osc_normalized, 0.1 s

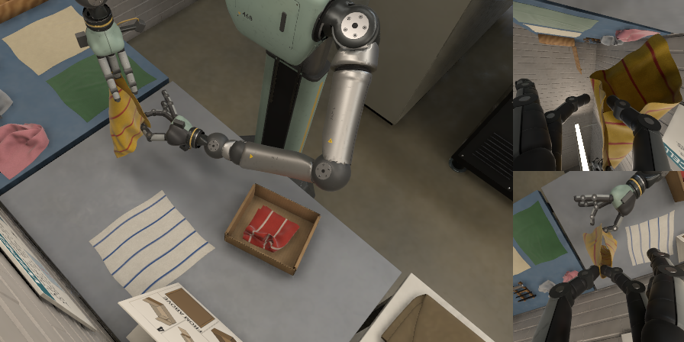R 502 -187 404, 0 0 -100, 39 92 0, 0, tips 0 -6 145, 23 78 145, 0 9 148, -23 87 141. L 458 -168 171, 29 -96 -4, 96 29 0, 24, tips 0 21 145, 23 -96 135, 0 -20 146, -23 -103 129. Base. Camera 903 499 1202, -44 -26 -86, -62 78 8

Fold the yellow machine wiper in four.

[0.000, 0.000, 0.000, 0.000, 0.000, 0.000, 1.00, 0.000, 0.000, 0.000, 0.000, 0.000, 0.000, 0.000, 0.000, 0.000, 0.000, 0.000, 0.000, 0.007, -0.002, 0.002, 0.000, 0.000, 0.000, 0.63, 0.000, -0.008, 0.000, 0.000, -0.016, -0.012, 0.000, 0.008, -0.001, 0.000, 0.000, 0.000, 0.000, 0.000, 0.000]
